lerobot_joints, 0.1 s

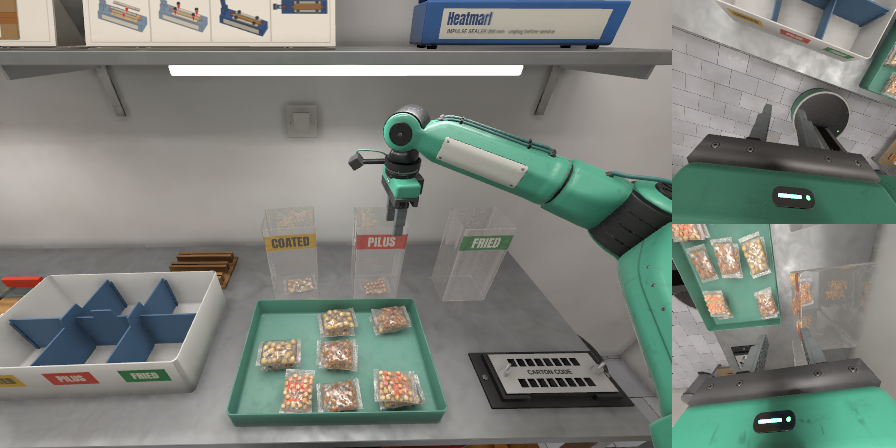R joints 95 40 -81 93 94 -103 -33, 620 -217 1095, 1 -1 -100, 100 -6 1, 48. L joints 133 102 -100 133 102 -113 35, 328 471 1125, 15 0 -99, 2 -100 0, 36. Torso joints 629. Base. Head -9 34. Camera 141 -12 1439, 81 -12 -57, -15 -99 0
{"right_j1.pos": 95.5, "right_j2.pos": 40.5, "right_j3.pos": -80.8, "right_j4.pos": 93.2, "right_j5.pos": 94.3, "right_j6.pos": -102.7, "right_j7.pos": -33.2, "right_grip.pos": 44, "left_j1.pos": 133.5, "left_j2.pos": 101.6, "left_j3.pos": -99.6, "left_j4.pos": 132.9, "left_j5.pos": 102.5, "left_j6.pos": -112.6, "left_j7.pos": 35.4, "left_grip.pos": 32, "t1.pos": 629.4, "forward.pos": 0.0, "left.pos": 0.0, "turn_left.pos": 0.0, "pan.pos": -8.6, "tilt.pos": 34.4}

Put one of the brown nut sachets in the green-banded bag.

{"right_j1.pos": 93.0, "right_j2.pos": 44.3, "right_j3.pos": -81.2, "right_j4.pos": 101.5, "right_j5.pos": 94.1, "right_j6.pos": -100.4, "right_j7.pos": -31.3, "right_grip.pos": 44, "left_j1.pos": 133.5, "left_j2.pos": 101.5, "left_j3.pos": -99.6, "left_j4.pos": 132.8, "left_j5.pos": 102.5, "left_j6.pos": -112.6, "left_j7.pos": 35.4, "left_grip.pos": 32, "t1.pos": 629.2, "forward.pos": 0.1, "left.pos": 0.0, "turn_left.pos": 0.0, "pan.pos": -8.6, "tilt.pos": 34.4}
